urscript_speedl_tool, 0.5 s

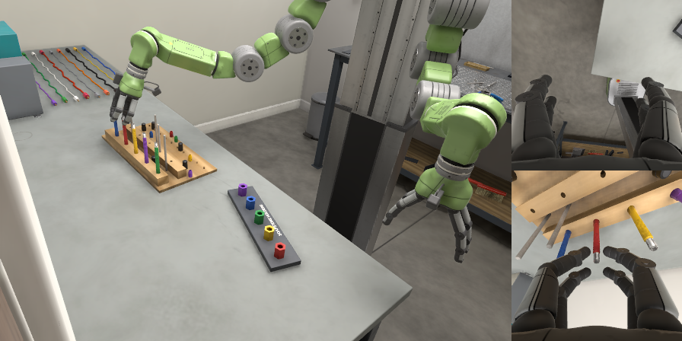R -393 534 1085, -39 91 -15, 37 0 -93, 17, tips 18 -16 147, 18 17 146, -18 17 146, -18 -17 146. L 388 494 573, 0 100 0, -76 0 65, 126, tips 18 74 147, 18 -74 147, -18 -74 147, -18 74 147. Base. Camera 670, 4 54 84, 100 -8 0

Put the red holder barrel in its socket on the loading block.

speedl(in_tool([0.002, 0.000, 0.007, 0.00, 0.00, 0.00]), a=5) # right
rq_move(255) # right
set_thumb([0.000, 0.013, 0.000]) # right
set_index([0.000, -0.005, 0.000]) # right
set_middle([0.000, -0.012, 0.000]) # right
set_ring([0.000, 0.012, 0.000]) # right
speedl(in_tool([0.000, 0.000, 0.000, 0.00, 0.00, 0.00]), a=5) # left
rq_move(0) # left
set_thumb([0.000, 0.000, 0.000]) # left
set_index([0.000, 0.000, 0.000]) # left
set_middle([0.000, 0.000, 0.000]) # left
set_ring([0.000, 0.000, 0.000]) # left
set_base([0.000, 0.000, 0.000])
